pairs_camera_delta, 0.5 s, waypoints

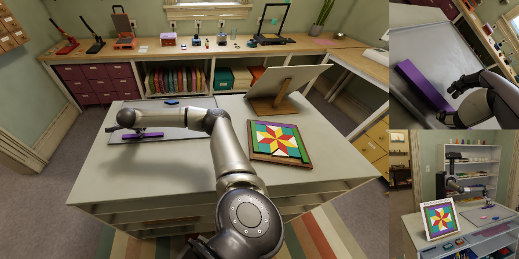R -244 12 695, 0 68 73, -9 -73 68, 31, tips 13 17 104, 20 61 105, 5 61 105, -9 34 55. Base. Head -50 47. Camera 556, 0 -68 -73

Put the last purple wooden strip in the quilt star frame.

position x=+0 y=+11 z=+11 grip=-14 thumb thumb_x=+0 thumb_y=+7 thumb_z=+0 index index_x=+0 index_y=-7 index_z=+0 middle middle_x=+0 middle_y=-8 middle_z=+0 ring ring_x=+0 ring_y=+0 ring_z=-1 | base forward=+0 left=+0 turn_left=+0.0
